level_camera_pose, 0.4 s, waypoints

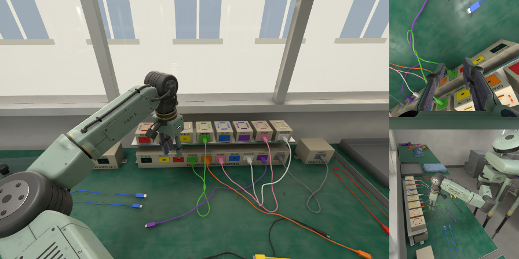R -74 406 496, 6 99 9, -81 0 58, 40. Base. Camera 568, 0 54 84, 100 0 0
R482602374506599509419500558040 B500500500

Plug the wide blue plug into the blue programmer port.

R467613367512599505463500593040
